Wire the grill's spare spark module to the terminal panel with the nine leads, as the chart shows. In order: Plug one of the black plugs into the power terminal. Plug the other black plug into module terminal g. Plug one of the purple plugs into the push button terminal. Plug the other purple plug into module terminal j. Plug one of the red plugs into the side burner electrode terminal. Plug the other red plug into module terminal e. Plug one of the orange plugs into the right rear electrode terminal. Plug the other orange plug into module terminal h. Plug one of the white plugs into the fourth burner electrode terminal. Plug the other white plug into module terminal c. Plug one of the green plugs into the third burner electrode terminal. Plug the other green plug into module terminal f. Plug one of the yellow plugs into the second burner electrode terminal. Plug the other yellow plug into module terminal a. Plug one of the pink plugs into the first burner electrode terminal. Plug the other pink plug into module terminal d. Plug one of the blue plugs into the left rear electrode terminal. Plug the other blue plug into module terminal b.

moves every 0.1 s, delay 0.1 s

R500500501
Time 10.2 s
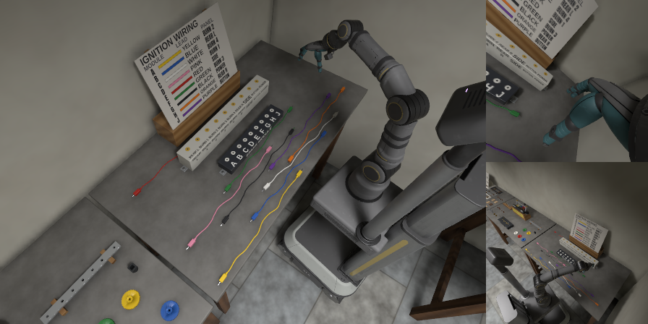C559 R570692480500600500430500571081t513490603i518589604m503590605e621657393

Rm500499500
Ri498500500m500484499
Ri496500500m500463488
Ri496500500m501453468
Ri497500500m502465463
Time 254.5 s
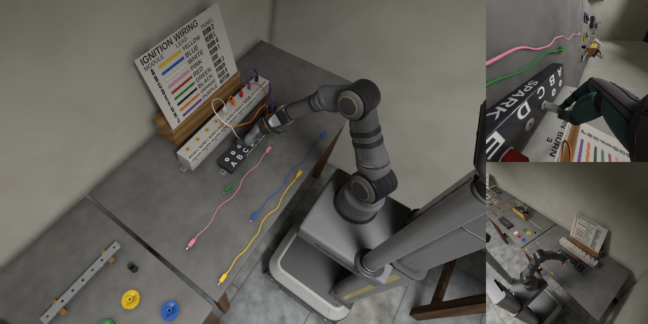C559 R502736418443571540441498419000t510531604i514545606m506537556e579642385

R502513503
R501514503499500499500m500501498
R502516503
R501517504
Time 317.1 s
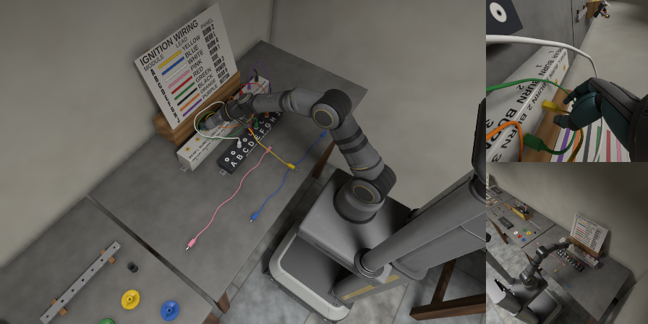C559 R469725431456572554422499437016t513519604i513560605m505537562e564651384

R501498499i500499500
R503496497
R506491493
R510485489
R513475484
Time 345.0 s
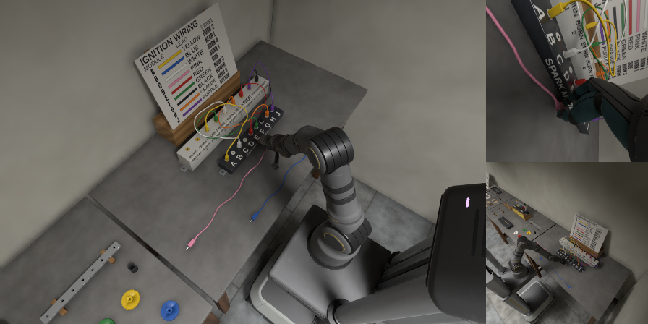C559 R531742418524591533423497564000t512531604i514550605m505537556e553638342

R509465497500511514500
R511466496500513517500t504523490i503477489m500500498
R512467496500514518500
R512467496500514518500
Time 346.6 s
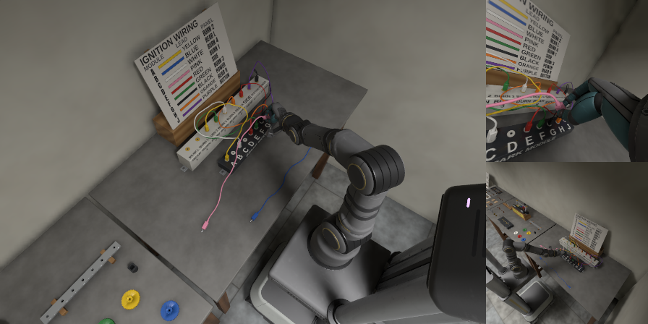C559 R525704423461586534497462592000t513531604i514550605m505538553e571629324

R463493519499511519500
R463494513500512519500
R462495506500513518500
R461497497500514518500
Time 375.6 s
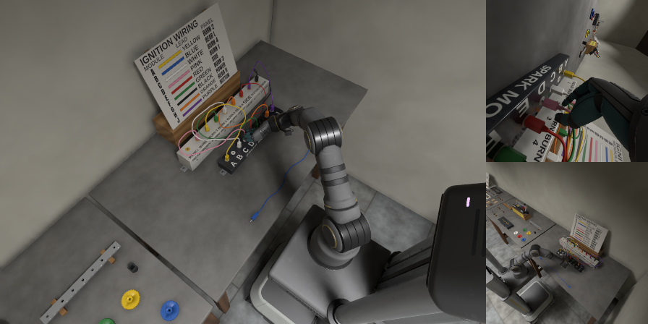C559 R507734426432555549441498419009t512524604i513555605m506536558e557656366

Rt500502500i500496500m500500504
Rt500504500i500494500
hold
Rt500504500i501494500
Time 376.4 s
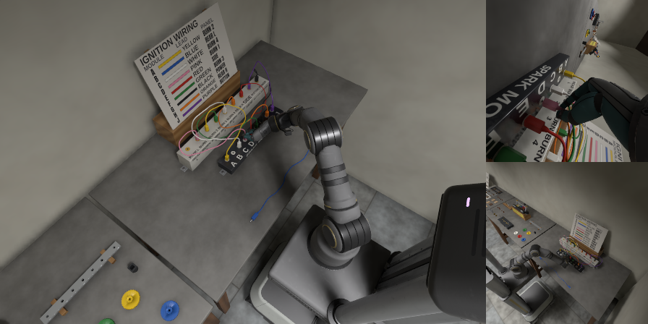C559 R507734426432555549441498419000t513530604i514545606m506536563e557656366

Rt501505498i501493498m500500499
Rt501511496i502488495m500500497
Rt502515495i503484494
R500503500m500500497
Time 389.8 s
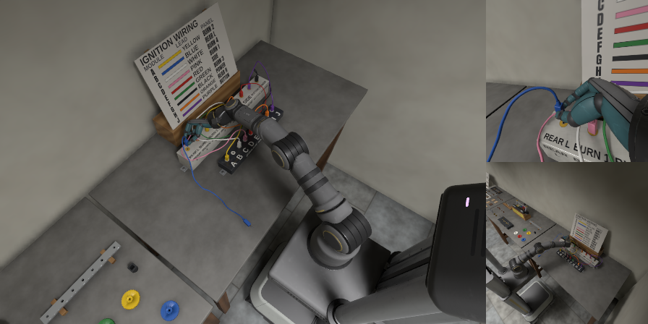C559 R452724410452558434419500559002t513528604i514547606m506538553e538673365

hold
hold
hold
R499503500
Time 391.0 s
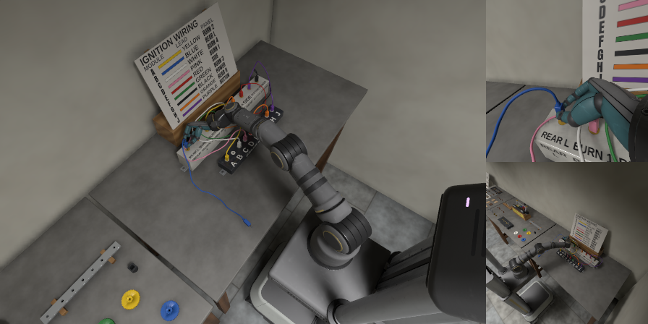C559 R451728410451558435419498559002t512528604i514547606m506538552e537675365

R500510500
R500512500
R500514500
hold
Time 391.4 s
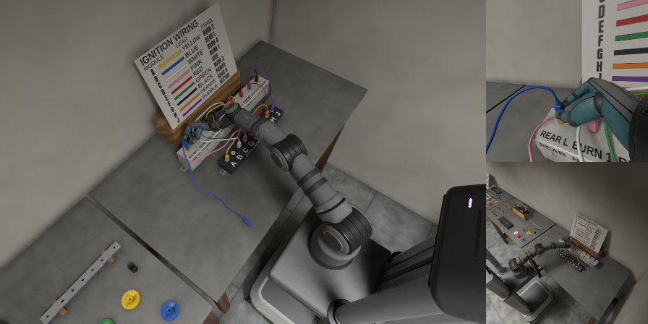C559 R452728410450558435419497559002t514528604i514547606m506538552e537676366

hold
hold
hold
hold
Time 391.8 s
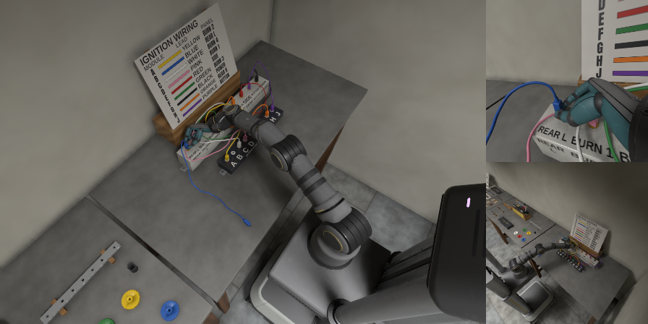C559 R452731410451558435419498559002t515528604i514547605m506538553e537678366

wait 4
R499500500
R499497500
R498492498500500501500e503494500
R496485497e504490499
R495478493500502503500
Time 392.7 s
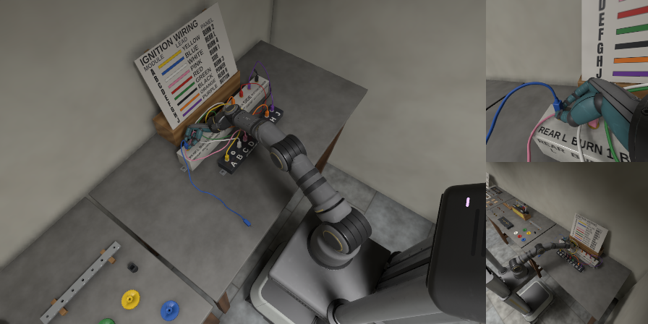C559 R452731410451558435419498559002t514528604i513547605m506538553e537677366

R495475491500504503500
R498478488499508503500
R500480486499512503500
R504483486500516502500
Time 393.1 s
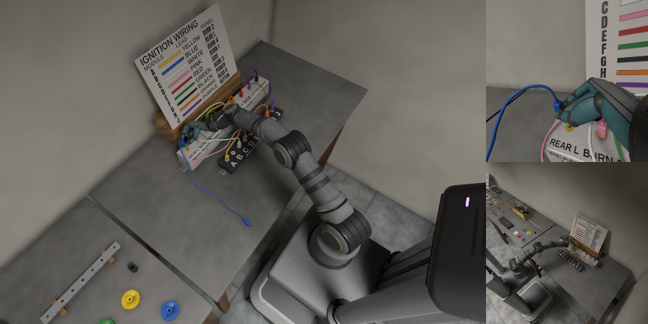C559 R450724407447557437421496562002t514528604i514547606m506538553e539668364

R507486486500519501500
R509490488500521500500
R510494489500522500500
R510498491500522499500
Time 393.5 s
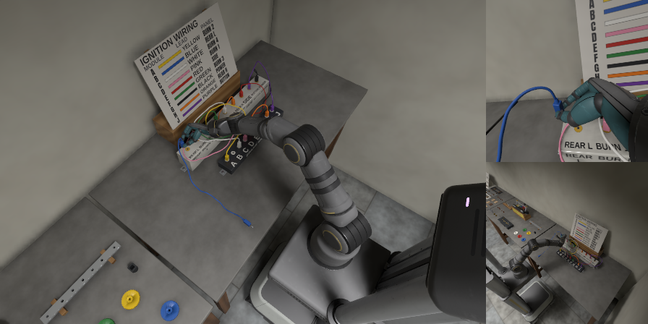C559 R451717403432555451439494579002t514528604i514547606m506538553e544653356

R511500493500522499500
R512502494500523499500
R512503496500523500500
R511504496500523500500
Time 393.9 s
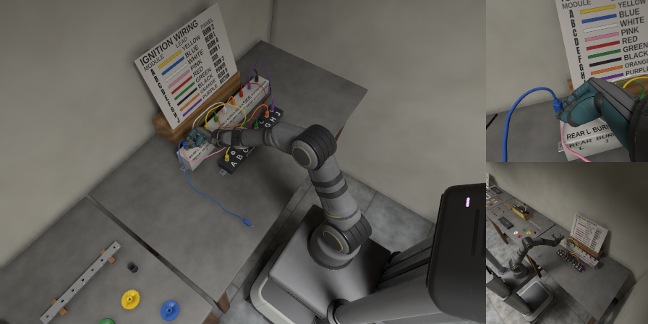C559 R455717400422555472463494593002t514528604i514547606m506538553e546645348

R510504498500523500500
R509506500500523500500
R506508503500523500500
R501511507500522500500
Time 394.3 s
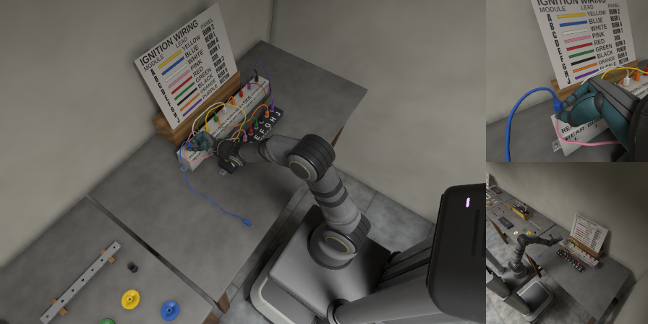C559 R458719400417555495491495599002t514528604i514547606m506538553e542642338

R496514510500521500500
R492514513500517500500
R490513514501513500500
R490509514501508500500
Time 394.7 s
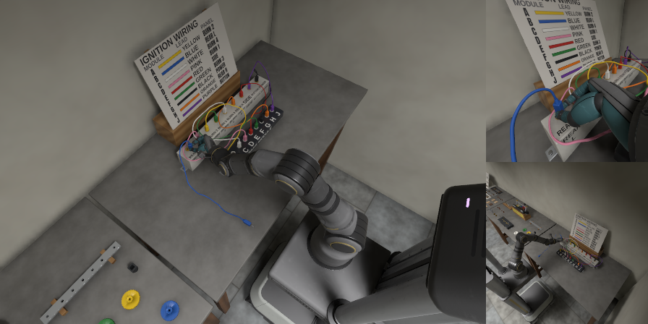C559 R458723403419556516516495599002t514528604i514547606m506538553e533646331

R490507512
R492504509500502501500
R495502506
R497501504
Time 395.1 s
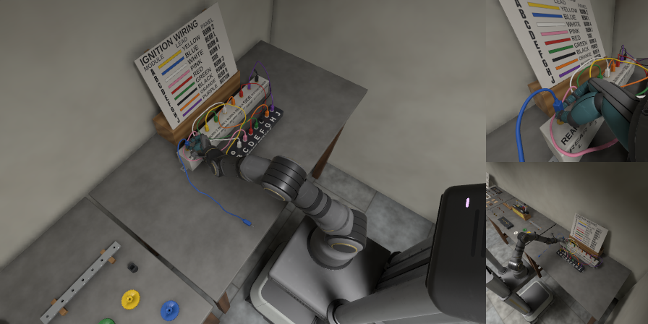C559 R454726408420556522523494597002t514528604i514547606m506538553e527651331

R499500502
hold
hold
hold
hold
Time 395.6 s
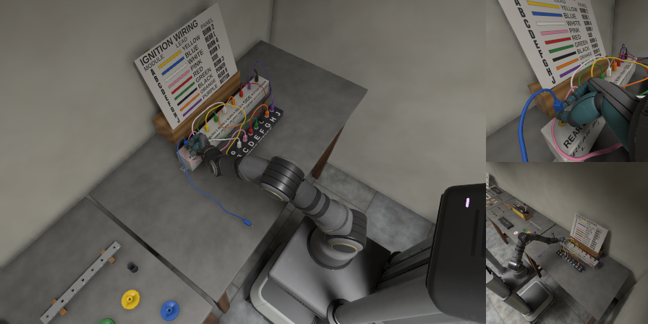C559 R453727408420555523523494597002t514528604i514547606m506538553e527652331

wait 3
R500500500497500500500
R500501500495500500500
R500502500
R501503500
R501504500499500500500
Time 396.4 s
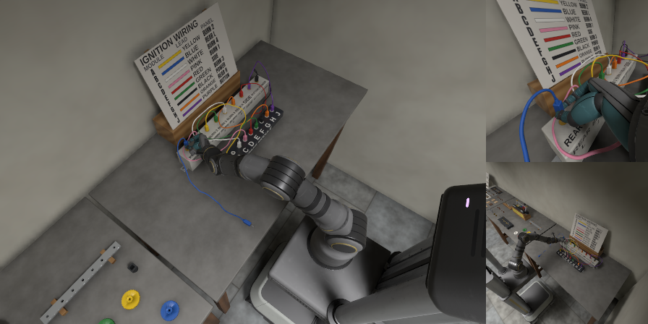C559 R453727408420556520523498597002t514528604i514547606m506538553e527652332

R501504501
R500505501
R500505501
R500506500
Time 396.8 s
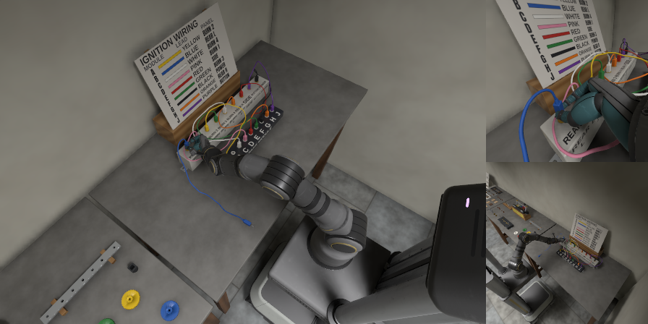C559 R453729408420556520523499597002t514528604i514547606m506538553e527652332

R500506500
R500507501
R500507501e496505498
hold
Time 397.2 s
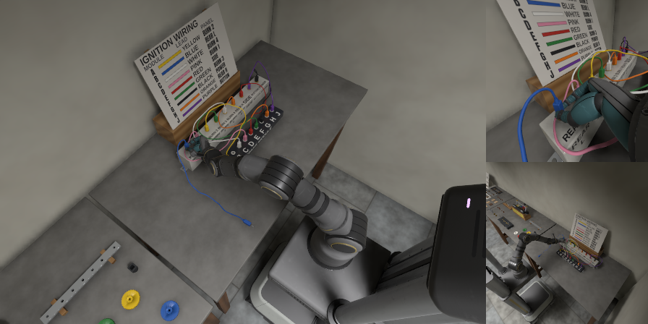C559 R453730408420556520523499597002t514528604i514547605m506538553e526653333

hold
hold
hold
R500498501498500499500
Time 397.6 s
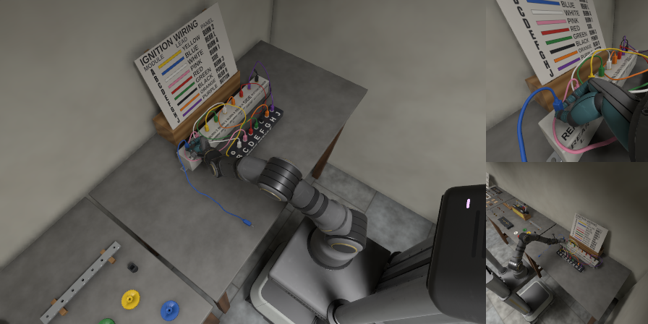C559 R453731408419556520523499597002t515528604i514547605m506538553e526654332

R499493501497500498500
R499490501497500499500
R500488501
R503490500
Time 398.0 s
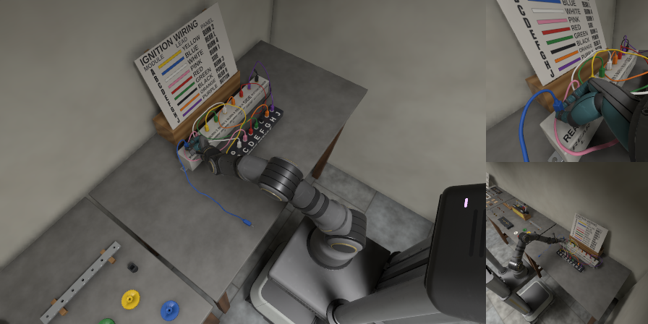C559 R453730408420558518523501597002t513528604i514547606m506538553e526653331

R506495499
R510498497
R513500496
R509501497
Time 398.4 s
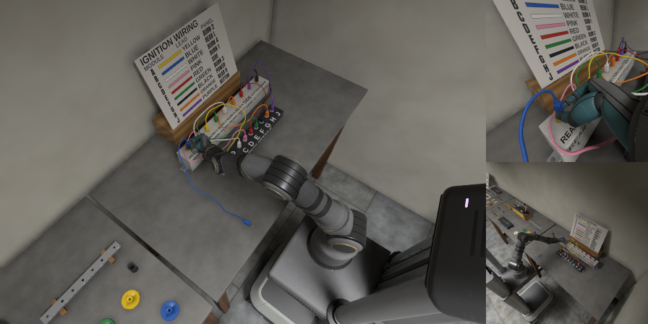C559 R455727407420557518523502597002t513528604i514547606m506538553e528650331

R504503499
R496503502
R491502504
R487501505
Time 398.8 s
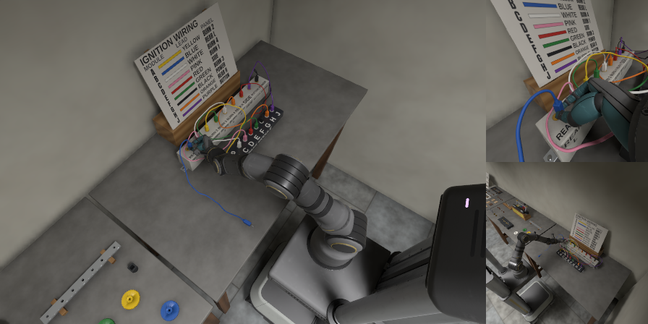C559 R456728407420557518523502597002t513528604i514547606m506538553e529650331

R484500505
R482499501
R480499497
R481499493
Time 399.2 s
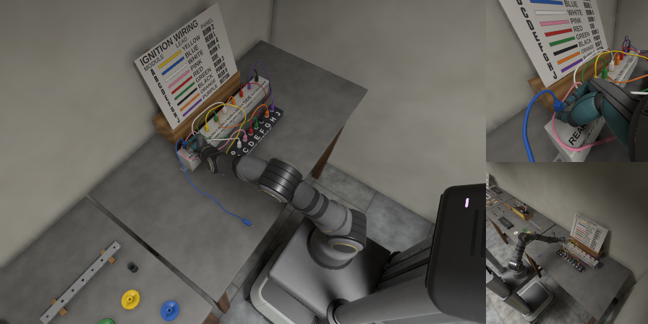C559 R450729408420558518523502597002t513528604i514547606m506538553e526653331

R484500492
hold
R499499499
R508499503
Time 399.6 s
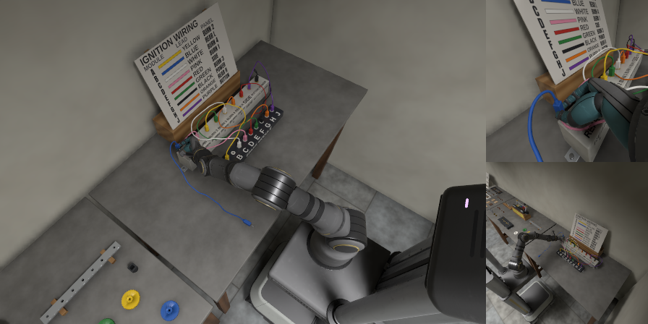C559 R445729406420558518523502597002t513528604i514547606m506538553e522656327

R515499505
R519499506
R518499506
R514499505
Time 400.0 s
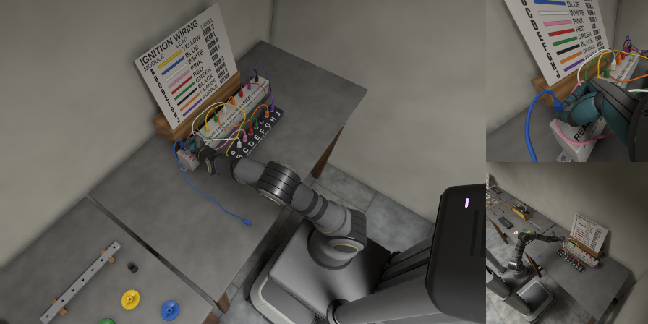C559 R450728407420557518523501597002t513528604i514547606m506538553e525654329

R509500503
R505500502
hold
hold
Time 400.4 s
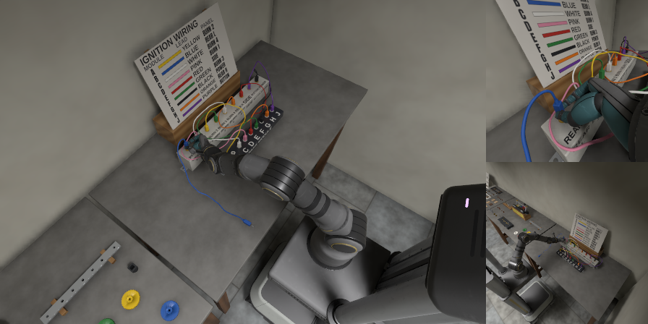C559 R453728408420557518523502597002t513528604i514547606m506538553e527652331

hold
hold
hold
hold
R501499501
hold
hold
R500500501
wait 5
R501499500499500500500
R500499500498500500500
R500500500
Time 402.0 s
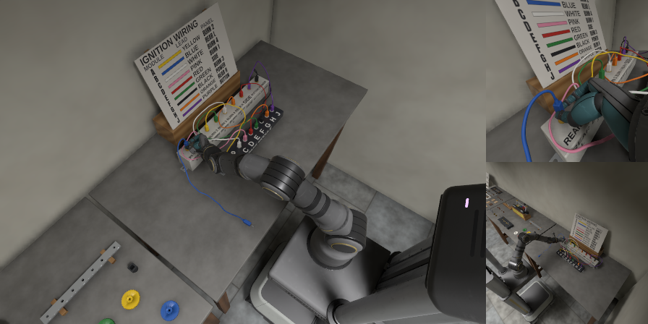C559 R453728408420558518523502597002t513528604i514547606m506538553e527652331

R500501500498500500500
R501502500499500500500
R501502501
R501504501
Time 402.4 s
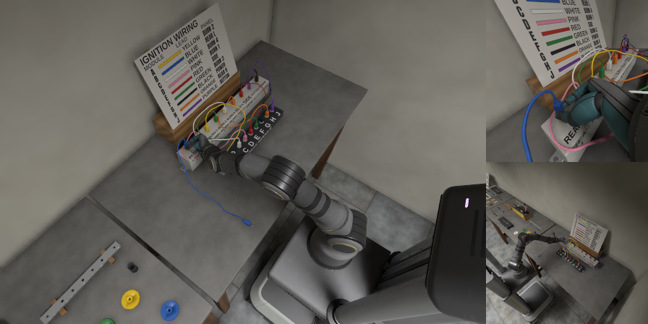C559 R453728408420558517523504597002t513528604i514547606m506538553e527652332

R500505501
R500506500
R500506500
R500507500
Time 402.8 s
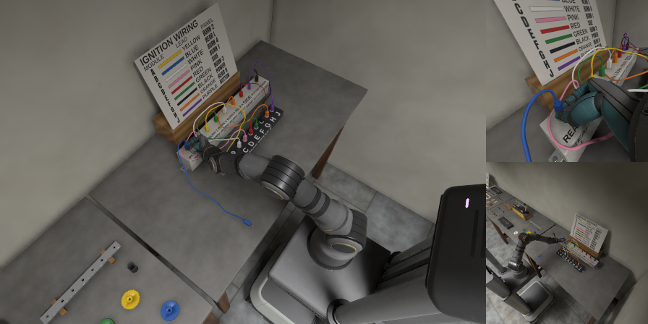C559 R453730408420558517523504597002t513528604i514547606m506538553e527652332

R500507500
hold
hold
hold
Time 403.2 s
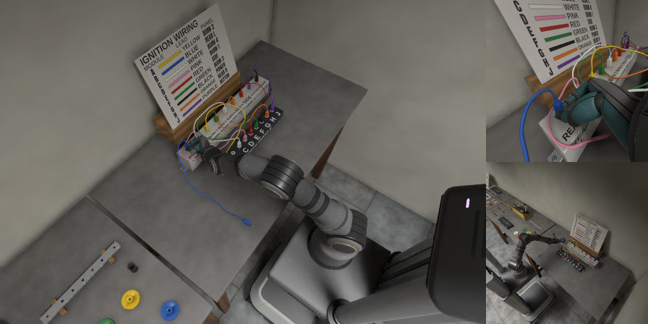C559 R453731408420557517523504597002t514528604i514547606m506538553e527653333

hold
R500502501t501523491i504477489m500499500
R500500501t500514495i502487494m500500502
R500499501t499502499i500501499m500499504
R500497501t499496500i499508500m500499508
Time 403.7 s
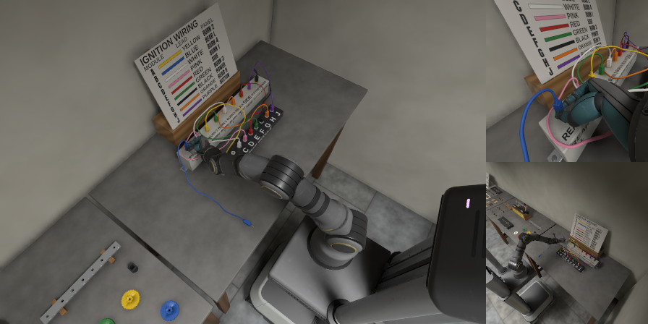C559 R453731408420558517523504597002t514528604i514547606m506538553e527653333

R500492500i500508500
R499486500t499496501i499507500
R498483499i499503500
R498483499t500499500i499500500m499500502
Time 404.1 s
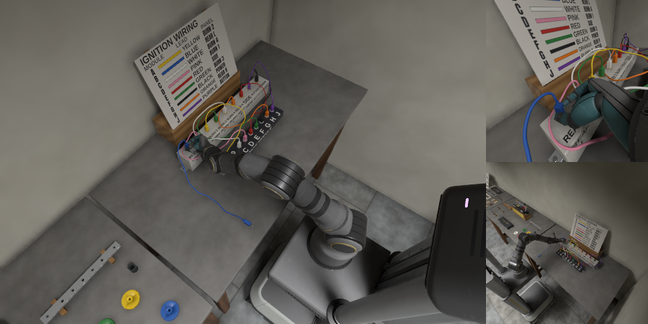C559 R453729408420558517523504597010t513524604i513555605m506537561e527652332

R499489499t500501500i500499500
hold
hold
hold
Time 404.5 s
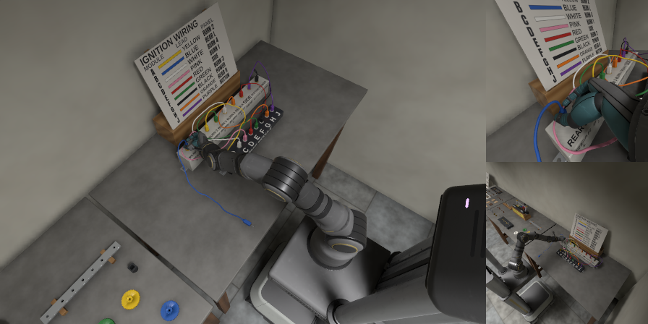C559 R453724408420558517523504597010t513523605i513556605m505537562e528650330

Rt500504500i500497500
Rt500506500i500495500
Rt500506500i501495500
Rt500506500i501494500
Rt500505500i501494500
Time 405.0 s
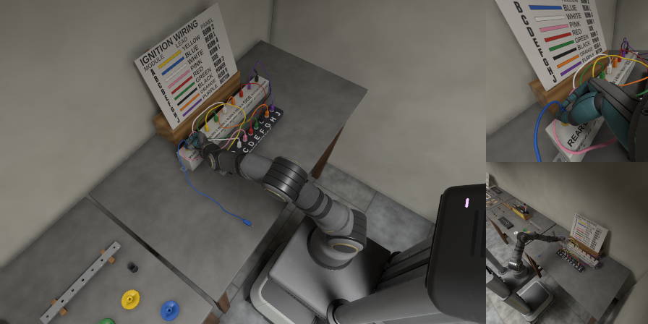C559 R452724408420558517523504597003t513528605i513552606m505537562e528650330

Rt500505500i500494500
Ri500497500
Rt500509497i501491497m500500499
Rt501516494i503484494m501500497
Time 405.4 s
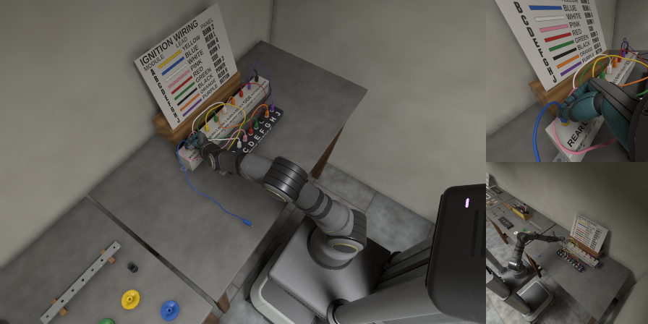C559 R453724408420558517523504597000t513532606i513548606m505537562e528650330

Rt502520492i504480492
Rm500500497
R500503501m500500497
R500506501
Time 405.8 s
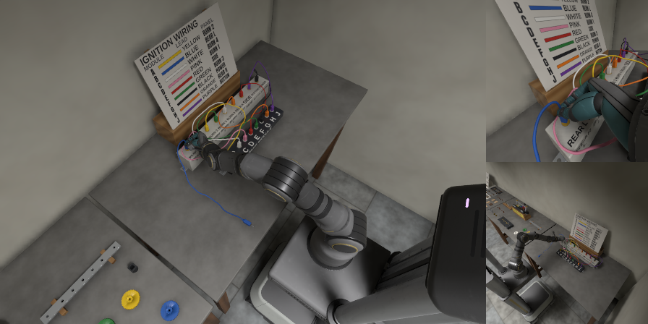C559 R453724408420558517523504597000t513533605i513546606m505537559e528650330

R500509501m500500497
R500511501
R500513500
R500515500m500500498
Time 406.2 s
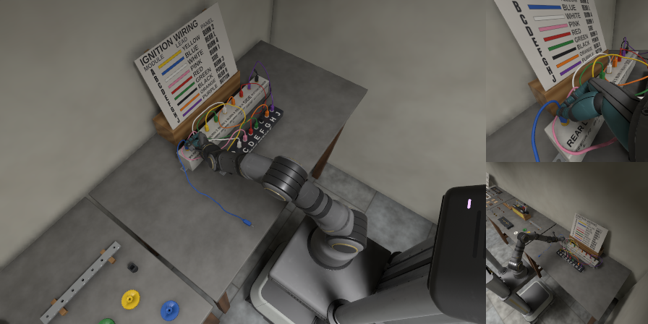C559 R453725408420557517523503597000t514533605i514546606m505537556e528651331

R500516500
R500515500
R499516500m500501498
R499518500
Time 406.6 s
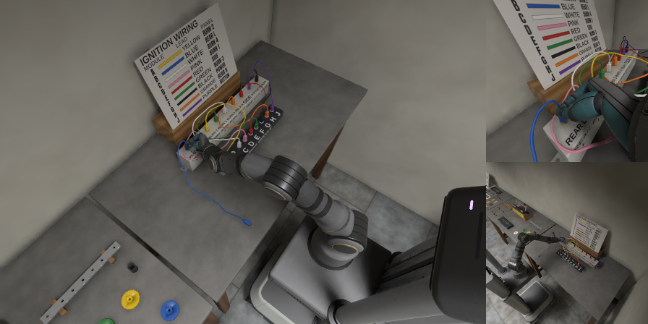C559 R453727408419556518523503597000t515532605i514545606m505537554e528651332

hold
R499516500
R498510499
R498503499
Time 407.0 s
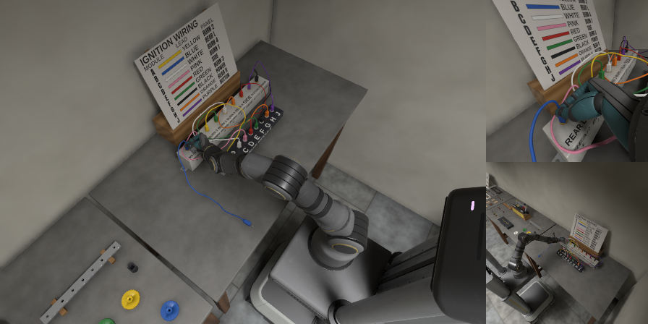C559 R453727408419556518523503597000t515531606i514544606m505538553e528652332

R498499500
R498496500
R498496500
hold
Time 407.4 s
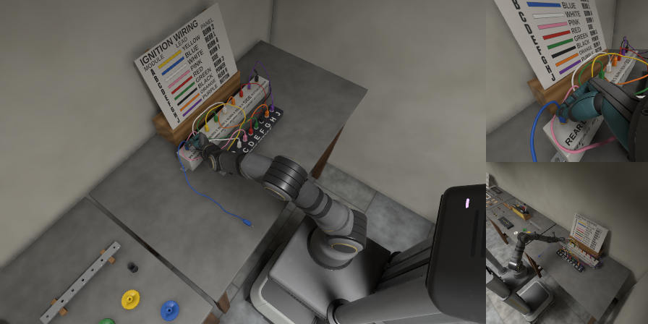C559 R453726408420558517523504597000t514532605i514545606m505538553e528651331

Rt501517494i503486494
Rt501511497i502491497m500500501
Rt501510497i501491497m500499503
hold
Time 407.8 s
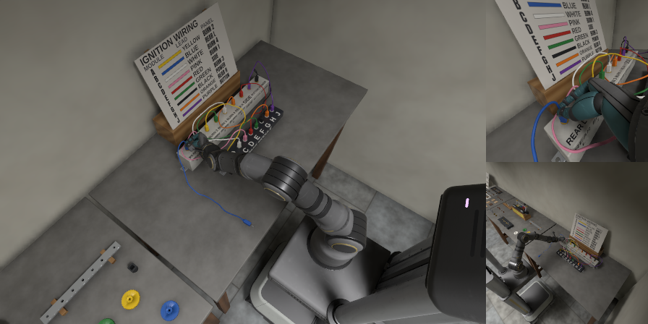C559 R453726408420558517523504597000t512533605i516546606m505538553e528650330

Rt501512496i500488496
Rt502510497i501490497m500500502
Rt502504498i501496498m500500502
Rt502494499i500506499m500500505
Rt502487499i499515500m500500505
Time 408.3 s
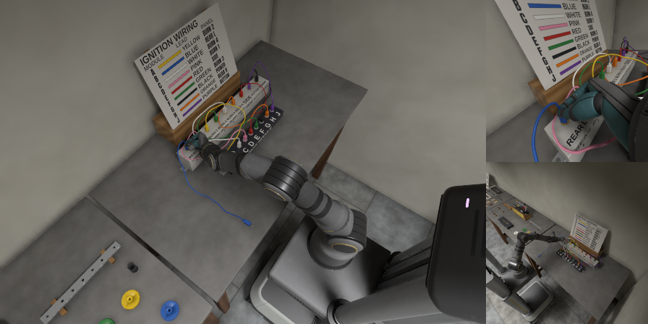C559 R453725408420558517523504597000t511532605i514546606m505537557e528650330

Rt501487500i499514499m500500505
Ri499510499m500500502
Rt500496500i500503499
hold
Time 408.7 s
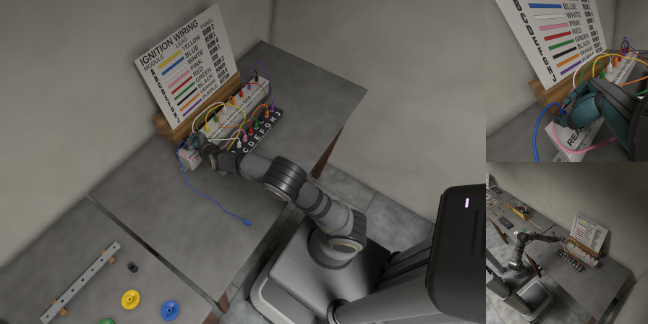C559 R452725408420558517523504597016t513520605i513559605m505537562e528650330

R501499501
R502498500
R505496500
R510491498
R514486498
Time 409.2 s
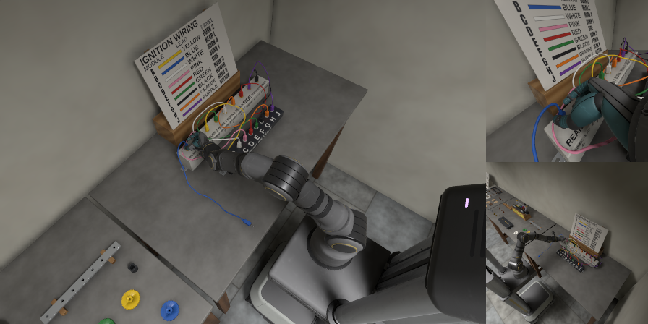C559 R453724408420558517523504597016t513520604i513559605m505537562e529650330

R511488498
hold
hold
hold
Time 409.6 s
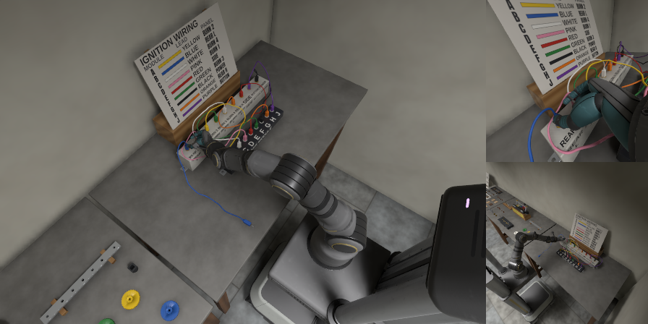C559 R457721407420558517523504597016t513520604i513559605m505537562e532646329

R511485498
R521471495
R526460492501498500500
R524462490502495500500
